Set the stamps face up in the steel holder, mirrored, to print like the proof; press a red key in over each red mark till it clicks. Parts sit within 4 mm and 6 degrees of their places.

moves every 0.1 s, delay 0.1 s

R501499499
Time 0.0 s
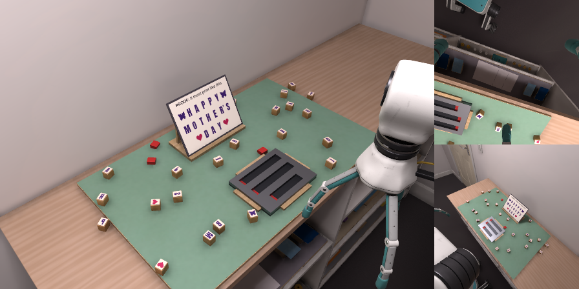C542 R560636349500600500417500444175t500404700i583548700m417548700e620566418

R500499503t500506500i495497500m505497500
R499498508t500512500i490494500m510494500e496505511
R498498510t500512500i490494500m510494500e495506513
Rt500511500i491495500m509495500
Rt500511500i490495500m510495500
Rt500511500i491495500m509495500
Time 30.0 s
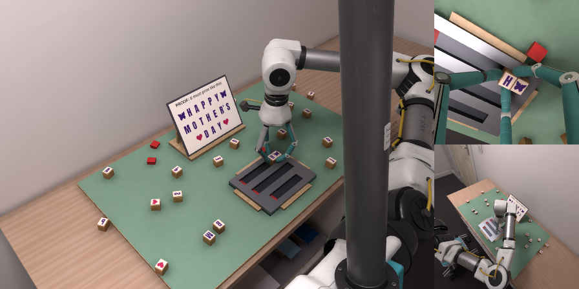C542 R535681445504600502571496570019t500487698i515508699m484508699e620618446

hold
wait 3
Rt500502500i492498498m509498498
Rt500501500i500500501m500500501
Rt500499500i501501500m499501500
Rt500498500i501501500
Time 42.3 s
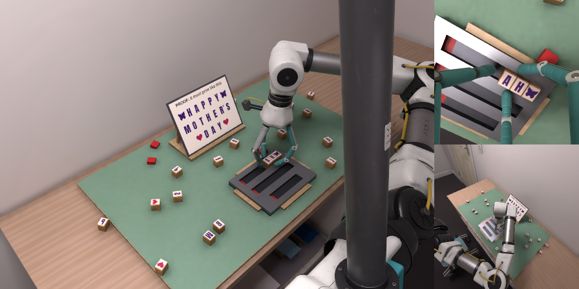C542 R531682441493600498573507568039t500475699i522512700m477513699e624622445

R500489499m496503501
R500484499m500500501
R495482498500497500500m503498500e496492500
R488483497500491500500m504497499e489488502
R474486495501480499500
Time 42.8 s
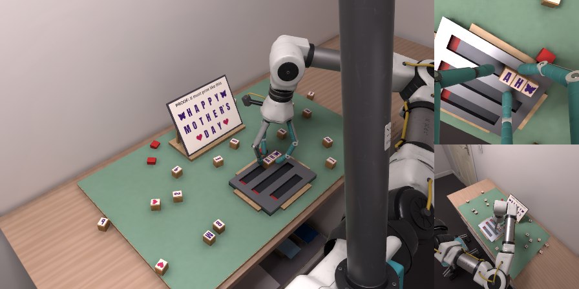C542 R531677441493600497572507569041t500474699i522512700m475515700e624621445

R457490493501468499500
R442493491501457499500
R432496490501450499500e429481514
R428497489502446499500e424483511
R427498488502445499500e422486507
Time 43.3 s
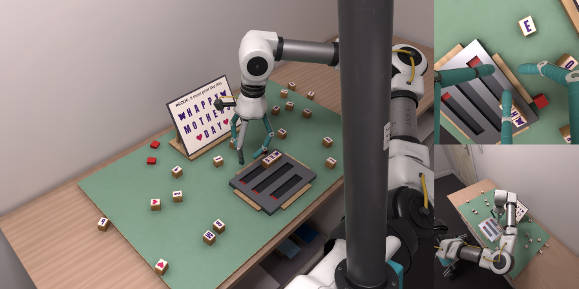C542 R513674439497600496532505595039t500474699i522512700m477513699e606613449

R427499487503445500500e423490503
R427500487503445500500e423496499
R428501488503445500500e426499495
R430502488502446501500e429504493
R438504489502452501500e439505491
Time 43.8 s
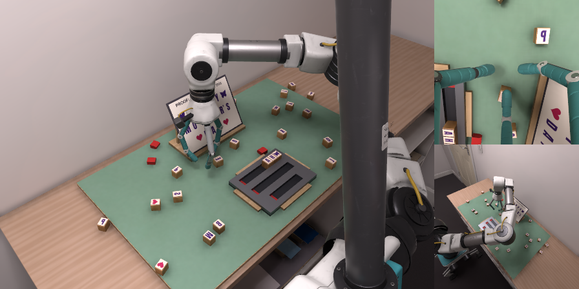C542 R485674435501600498460502592039t500474699i522512700m477513699e575608450

R451506490502462501500
R467506494502474501500
R483503496501485501500
R493501497
hold
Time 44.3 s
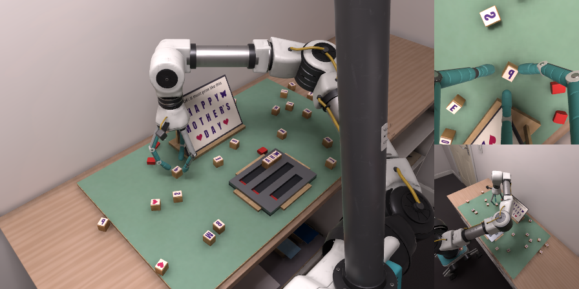C542 R469677433501600500426501567039t500474699i522512700m477513699e557609447

hold
hold
hold
R500506499
R500513499501501501500
R500517499
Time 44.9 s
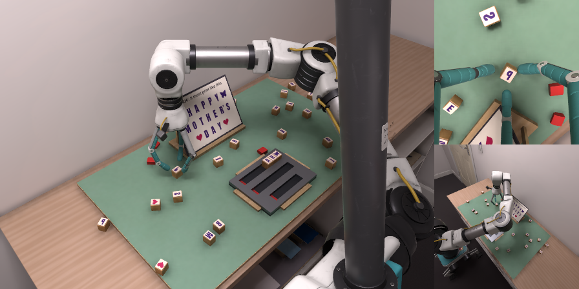C542 R468678433500600500425500566039t500474699i522512700m477513699e556610447

R500517499
R500511499
R500506499
hold
hold
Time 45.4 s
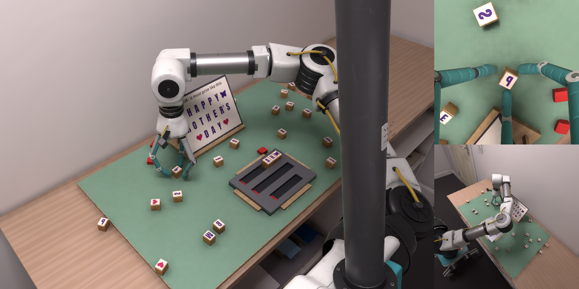C542 R468683433499600500425499567039t500474699i522512700m477513699e557612448

hold
Rt500502500i497499500m502499500
Rt500507500i492496500m507496500
Rt500511500i491495500m510494500
Rt500503499i495497498m505497498
Rt500505498i491495496m509495497
Rt500506497i487493494m512494495
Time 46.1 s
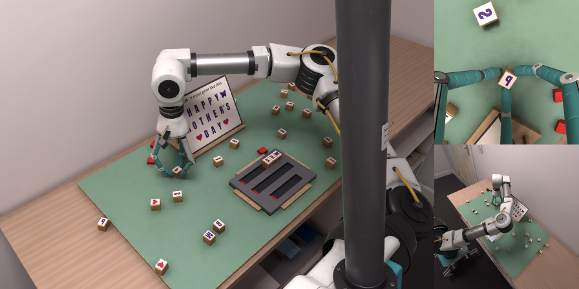C542 R468683433499600500425499567024t500483699i517508700m483509700e557612448

hold
Rm512495496
Ri487496496
R500496498
R500493498
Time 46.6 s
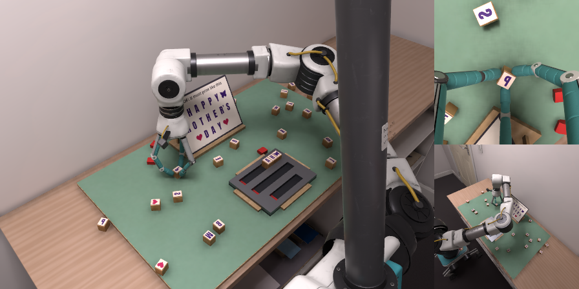C542 R468683433499600500425499567021t500485697i516506698m483507698e557612448

R500487498
R501482499500501500500m513496496
R507475499500506500500i488497496
R516472500500513500500
R532474501500526500500e529485502
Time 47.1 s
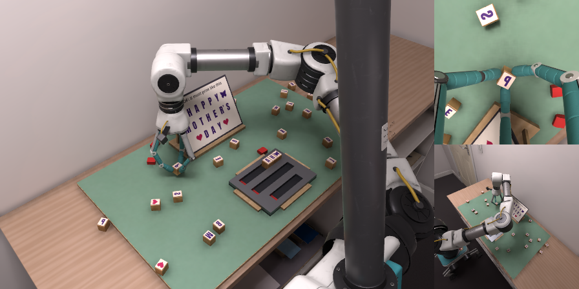C542 R469678433499600500426499568020t500485697i515506698m483507698e557611448

R547479502500537500500
R559487503500547499500t500503499
R565493503500551499500i487497496
R566497504499554499500
R567498503499554499500e565503502
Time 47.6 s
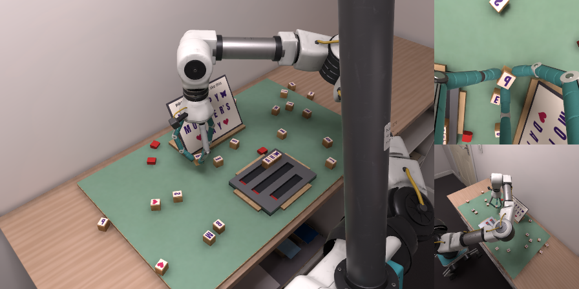C542 R486671435500600501465499594021t500485697i515506698m483507698e574606449

R567498503499555500500e567503498
R567500502500555499500
R566502502500554499500
R563506502500551499500m513497496
R552509502499543499500
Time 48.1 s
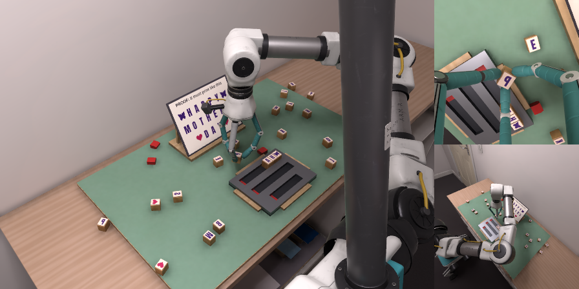C542 R512671436500600500537500593021t500485697i515506698m483507698e600607449

R539509501499532500500
R523506500500520499500
R511503499
hold
hold
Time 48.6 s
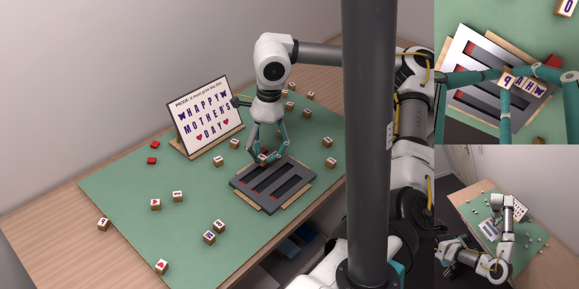C542 R527674437500600500572500570021t500485697i515506698m483508698e614613447

hold
hold
R499504499501501498500
R499509500502501497500
R499513500502501496500
R499513499e497502502
